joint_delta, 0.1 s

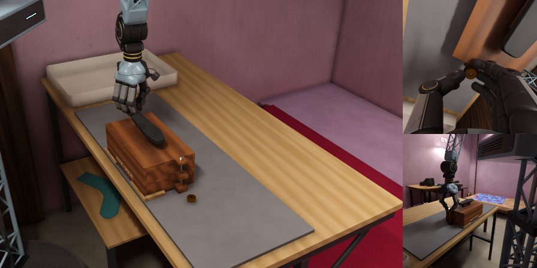R joints -23 61 24 124 88 -21 60, 391 340 147, -2 -2 -100, -37 -93 2, 22, tips 0 -22 175, 30 15 176, 0 23 179, -30 15 176. Torso joints 790. Camera 889 -1025 891, -16 85 -51, 98 20 2

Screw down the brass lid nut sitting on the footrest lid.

R489496490503491504292485t500512495i500499499m500490497r500499499
